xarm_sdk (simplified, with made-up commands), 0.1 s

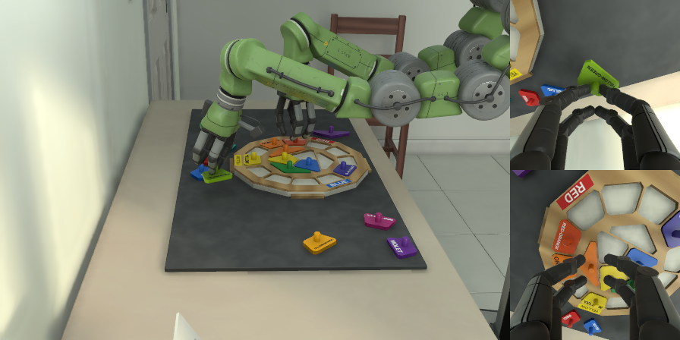R 553 -16 83, 1 0 -100, -63 78 0, 26, tips 18 -21 147, 18 21 146, -18 21 146, -18 -21 147. L 716 247 97, 32 -7 -94, 21 98 0, 9, tips 19 12 147, 18 -13 147, -18 -7 145, -18 7 145. Base. Camera 430 1423 632, 14 -90 -42, -99 -16 2
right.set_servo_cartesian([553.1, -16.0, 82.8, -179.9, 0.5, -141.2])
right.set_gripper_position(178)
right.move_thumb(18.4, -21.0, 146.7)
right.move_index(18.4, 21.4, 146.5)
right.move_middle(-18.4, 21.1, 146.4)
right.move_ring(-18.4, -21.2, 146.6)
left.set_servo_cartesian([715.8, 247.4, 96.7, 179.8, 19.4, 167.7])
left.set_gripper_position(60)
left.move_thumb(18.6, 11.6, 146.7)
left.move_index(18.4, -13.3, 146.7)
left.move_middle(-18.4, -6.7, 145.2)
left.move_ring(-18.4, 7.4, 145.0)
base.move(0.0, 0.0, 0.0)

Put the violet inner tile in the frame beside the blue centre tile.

right.set_servo_cartesian([538.3, -51.9, 82.0, -180.0, 0.0, -143.7])
right.set_gripper_position(179)
right.move_thumb(18.4, -21.1, 146.7)
right.move_index(18.4, 21.5, 146.4)
right.move_middle(-18.4, 21.0, 145.8)
right.move_ring(-18.4, -21.6, 146.7)
left.set_servo_cartesian([697.9, 214.6, 96.8, 180.2, 19.0, 151.4])
left.set_gripper_position(0)
left.move_thumb(18.6, 4.7, 143.7)
left.move_index(18.4, -3.3, 142.7)
left.move_middle(-18.4, -3.5, 143.6)
left.move_ring(-18.4, 3.8, 143.8)
base.move(0.1, 0.0, 0.0)
